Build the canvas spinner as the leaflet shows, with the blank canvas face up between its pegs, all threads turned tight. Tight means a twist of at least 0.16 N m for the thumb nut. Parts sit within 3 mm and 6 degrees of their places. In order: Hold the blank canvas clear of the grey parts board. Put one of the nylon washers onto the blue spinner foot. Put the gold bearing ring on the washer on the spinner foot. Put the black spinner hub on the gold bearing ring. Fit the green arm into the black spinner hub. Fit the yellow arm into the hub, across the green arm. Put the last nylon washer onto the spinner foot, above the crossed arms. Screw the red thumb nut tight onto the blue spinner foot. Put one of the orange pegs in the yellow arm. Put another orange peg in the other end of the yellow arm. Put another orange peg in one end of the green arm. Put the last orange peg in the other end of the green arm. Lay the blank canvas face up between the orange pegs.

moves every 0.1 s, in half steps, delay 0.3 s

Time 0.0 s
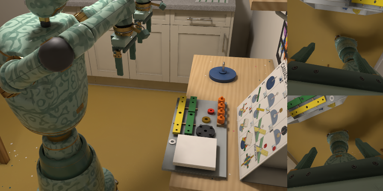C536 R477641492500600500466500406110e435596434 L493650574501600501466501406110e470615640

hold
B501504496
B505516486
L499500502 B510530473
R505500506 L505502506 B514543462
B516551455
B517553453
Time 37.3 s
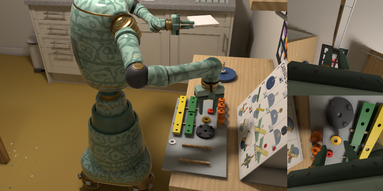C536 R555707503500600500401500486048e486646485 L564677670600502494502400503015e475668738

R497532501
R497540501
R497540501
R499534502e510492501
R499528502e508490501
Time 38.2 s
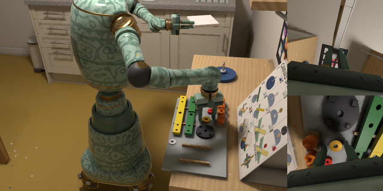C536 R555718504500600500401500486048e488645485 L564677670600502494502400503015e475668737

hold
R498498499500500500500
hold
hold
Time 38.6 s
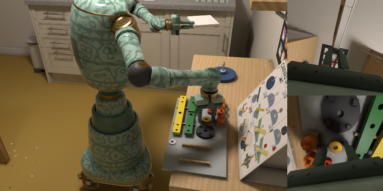C536 R555719504500600500401500486048e488644485 L564677670600502494502400503015e475668738

hold
R499472502
R503442505
R507416519
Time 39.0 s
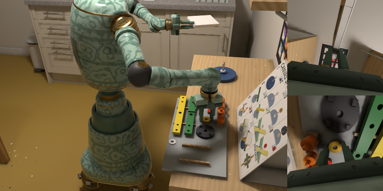C536 R555718504500600500401500486035e488644485 L564677670600502494502400503015e475668738

R512408535
R526426563499504502500
R539458588499506502500
R545482602500506500500
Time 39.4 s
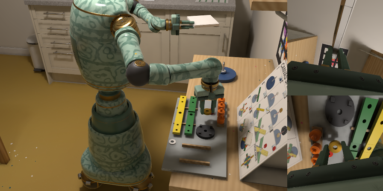C536 R556706506501600500401500486035e487643485 L564677670600502494502400503015e475668738

R546494607500506500500
R545498609502506501500
R547498609503506499500e594462548
R547498609501506498500e591462556
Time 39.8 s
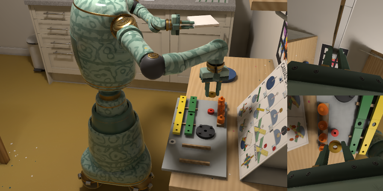C536 R564698524500600499400500490035e500638488 L564678670600502494502400503015e475668737

R547498609501506498500
R548500607503506499500
R550498608503506499500
R546498607501506498500
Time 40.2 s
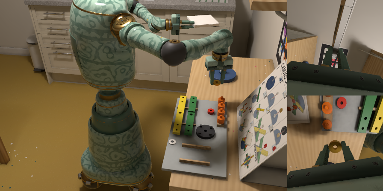C536 R573698544500600499400499494035e519631497 L564677670600502494502400503015e475667737

R545498609501506498500
R545498609503506499500
R545500602503506499500
R539498588501506498500
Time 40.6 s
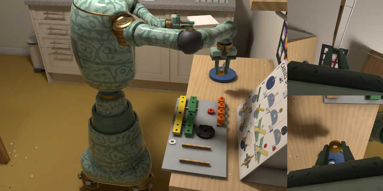C536 R583698569500600499400500499035e536628513 L564677670600502494502400503015e475668737

R532498571501504498500
R519498540
hold
R500498500
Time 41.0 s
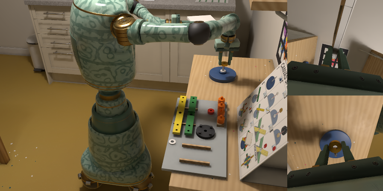C536 R591698587499600500400499503035e546628532 L564677670600502494502400503015e475668737

hold
hold
hold
R499502510
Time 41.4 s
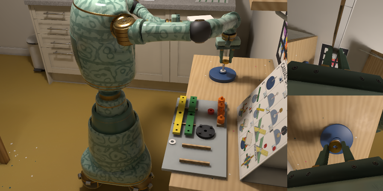C536 R594698592500600500400500503035e548629537 L564677670600502494502400503015e475668737

R499504523
R497504529499500502500
R498504525
R498508512
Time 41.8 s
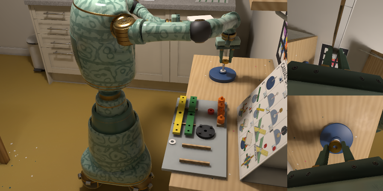C536 R594698593500600500400500503035e549629538 L564677670600502494502400503015e475668737

R499514504
R500516500
R500516500
R500516500
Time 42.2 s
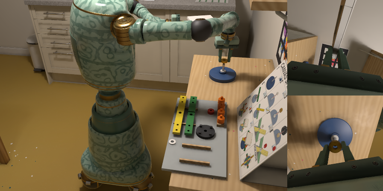C536 R594700597499600500400499503035e550630542 L564677670600502494502400503015e475668737

R498514499
hold
hold
hold
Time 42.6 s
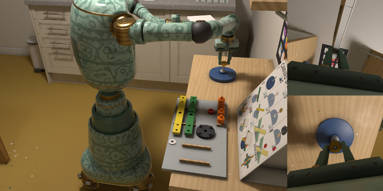C536 R594704597499600500400499503035e550632543 L564677670600502494502400503015e475668737

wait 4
R498498499
hold
hold
R498512499
R498526499
R500534500
R500532500
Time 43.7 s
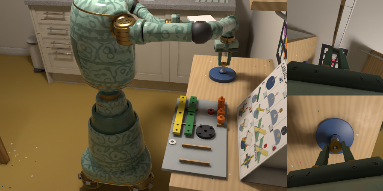C536 R594705597499600500400499503035e550632543 L564677670600502494502400503015e475668737

R498526499
R500516500
R500506500
hold
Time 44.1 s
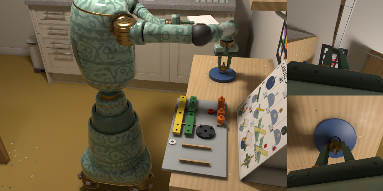C536 R594710597499600500400499503035e550636543 L564677670600502494502400503015e475668737

hold
R498500499498500499513
hold
hold
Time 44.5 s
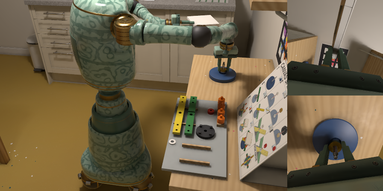C536 R594713597499600500400499503035e550637544 L564677670600502494502400503015e475668737

hold
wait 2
R498464499
R497430495500500500540
R489418474500496500540
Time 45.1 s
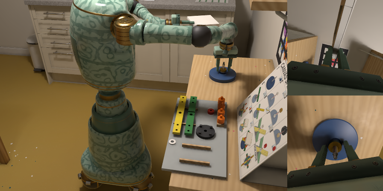C536 R594713597500600499400500503048e550637544 L564677670600502494502400503015e475668737

R477432447500492500538
R468458421500488500500
R463482404500486500500
R460496395499484502500
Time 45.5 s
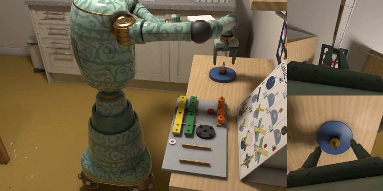C536 R592701594500600499400500501091e549631540 L564677670600502494502400503015e475668737

R458500394499484502500
R458502394499484502500
R460500393500484500500
R458500392500484500500
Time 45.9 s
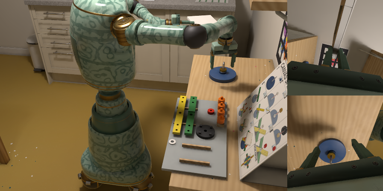C536 R585697574500600499400500491090e541627522 L564677670600502494502400503015e475668737

R457500396500484500500
R458500394499484502500
R460500395499484502500
R460502395498484499500
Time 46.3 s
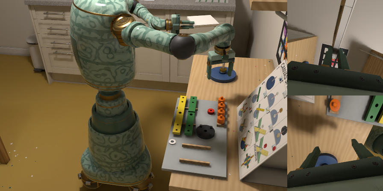C536 R577697553500600500402500480090e528629505 L564677670600502494502400503015e475668737

R460502395498484499500
R458500394499482502500
R458498394499484502500
R460500395500484500500e423538480
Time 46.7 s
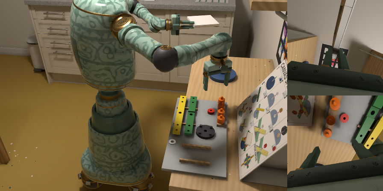C536 R568697532501600500405501469090e511634492 L564677670600502494502400503015e475668737

R460500393498484499500
R460502395498484499500
R458506394497484501500
R462520402497484501500
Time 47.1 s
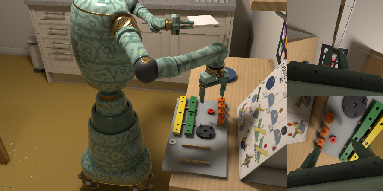C536 R560697510500600501409501458090e494641486 L564677670600502494502400503015e475668737

R468538416498486499500e461514498
R480554443e477520501
R491556470
R497536489
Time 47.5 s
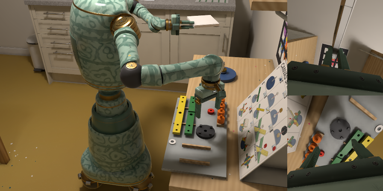C536 R552699490500600500415500448090e482645484 L564677670600502494502400503015e475668737

hold
R497500501500500500500
hold
R500502500
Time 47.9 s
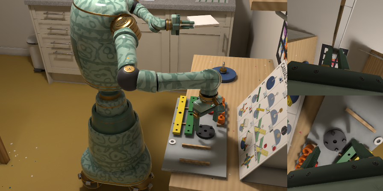C536 R550709484500600500416500446090e478648484 L564677670600502494502400503015e475668737

R500512500
R500524500499500502500
R501532498
R501534498
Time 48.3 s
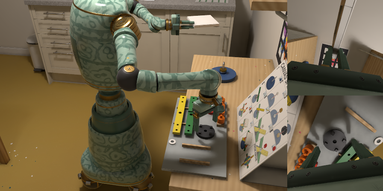C536 R550709484500600500416500446090e478648484 L564677670600502494502400503015e475668737

R500530500
R500522500
R500510500
hold
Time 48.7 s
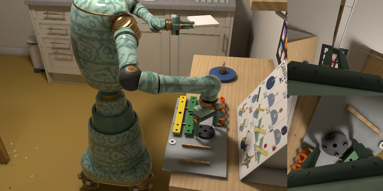C536 R550715484499600500416499446090e480648484 L564677670600502494502400503015e475668737

hold
R498500499500500500474
hold
hold
hold
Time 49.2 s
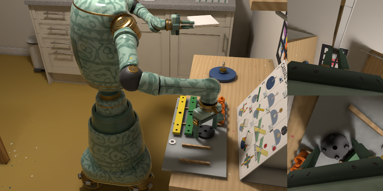C536 R550718484499600500416499446090e480648484 L564677670600502494502400503015e475668737

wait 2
R499470502
R501440504
R505414518
R511408537e509484499
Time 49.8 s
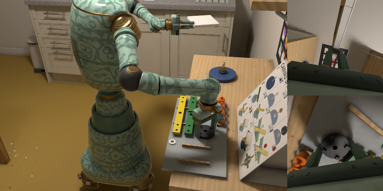C536 R550718484499600500416499446075e480648484 L564677670600502494502400503015e475668737

R525428567500498500500e529486501
R536458591e547490504
R542482606
R541492609
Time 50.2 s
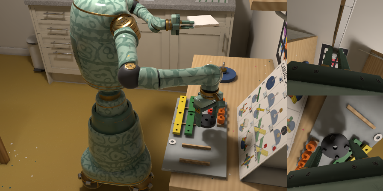C536 R551703488500600500416500446075e480645484 L564677670600502494502400503015e475668737

R540496611
R540498611
R542498612
R542500612
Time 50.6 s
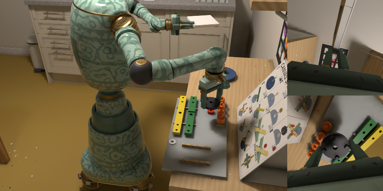C536 R560698508499600499416499445075e492642485 L564677670600502494502400503015e475668737

R542498612
R542498612e590464554
R542498612
R543498610
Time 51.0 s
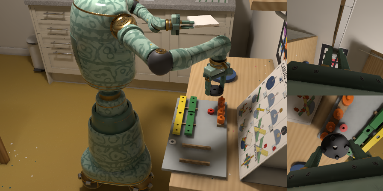C536 R568698531499600499416499445075e509635491 L564677670600502494502400503015e475668737

R542498612
R542498612
R540498611
R542498612
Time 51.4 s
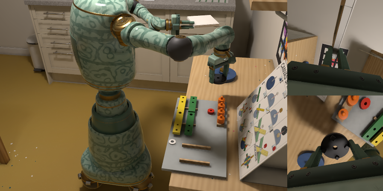C536 R577698554499600499416499445075e527629504 L564677670600502494502400503015e475668737

R541498609
R540500605501498498500
R536498591
R529498574
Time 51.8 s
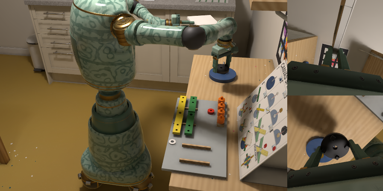C536 R585697577499600499416499445075e541627522 L564677670600502494502400503015e475668737

R516498543503500499500
hold
hold
hold
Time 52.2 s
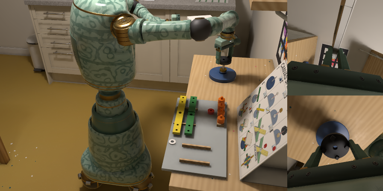C536 R593698596500600499417499445075e549628540 L564677670600502494502400503015e475668737

R501504498
R503508499497502501500
R501514496
R501516498
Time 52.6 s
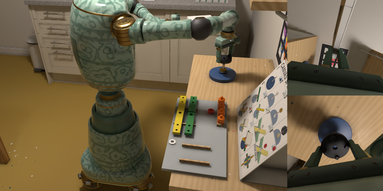C536 R593698597500600500417500445075e550628542 L564677670600502494502400503015e475668737

R498518499
R498516499
R500514500
R500512500
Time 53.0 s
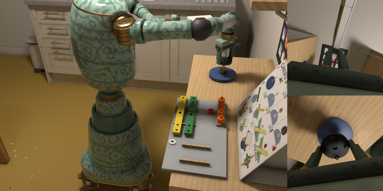C536 R594700597499600499416499445075e550629543 L564677670600502494502400503015e475668737

R498508499
R498508499
hold
hold
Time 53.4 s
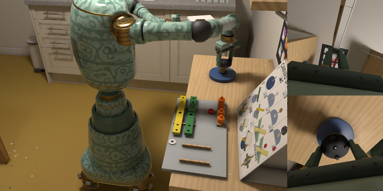C536 R594703597499600499416499445075e550631543 L564677670600502494502400503015e475668737

R498498499
R498488499
R498476499
R498470499
R498478499
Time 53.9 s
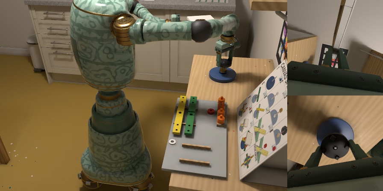C536 R594703597499600499416499445075e550631543 L564678670600502494502400503015e475668737

hold
hold
R500496500
R500492500503500499500
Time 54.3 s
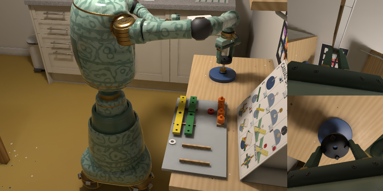C536 R594698597500600499416499445075e550628543 L564677670600502494502400503015e475668737

R498492499
R498496499
hold
hold
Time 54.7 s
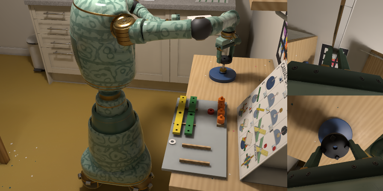C536 R594698597500600500416500445075e550628542 L564677670600502494502400503015e475668737

R499502502
R499508502497500501500
R497514501
R498518499
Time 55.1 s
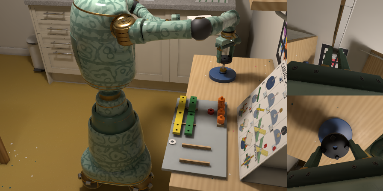C536 R594698597500600500416500445075e550628542 L564677670600502494502400503015e475668737

R498518499
R500516500
R500514500
R498512499
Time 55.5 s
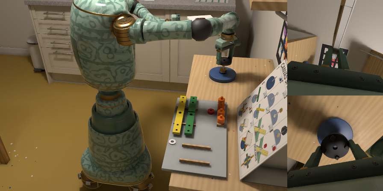C536 R594701597499600499416499445075e550629543 L564677670600502494502400503015e475668737

R498508499
hold
hold
R498498499
